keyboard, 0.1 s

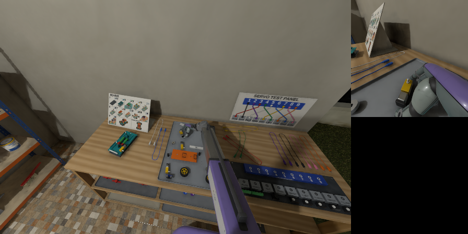R 62 861 780, -59 78 -22, -35 1 94, 48, tips 15 0 123, 15 93 122, 7 33 77, -8 29 70, -17 30 61. Base. Camera 1680, 0 65 76, 100 0 0

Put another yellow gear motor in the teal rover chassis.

> l1 x1 middle 0 0 2 ring 0 1 2 little 0 1 3
